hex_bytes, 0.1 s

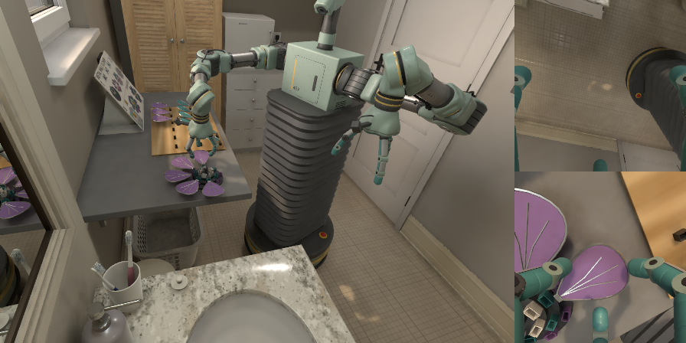R -174 582 937, -6 98 17, 64 -9 76, 65, tips 0 -41 147, 34 20 146, -35 21 147. L 321 369 607, 0 100 0, -89 0 46, 142, tips 0 82 147, 71 -41 147, -71 -41 147. Base. Camera 645, 5 58 81, 100 -9 0

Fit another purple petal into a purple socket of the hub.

85F81B74D8058087C98B0800800800800800800800800800800800800800800800000800800800800800800800800800800800800
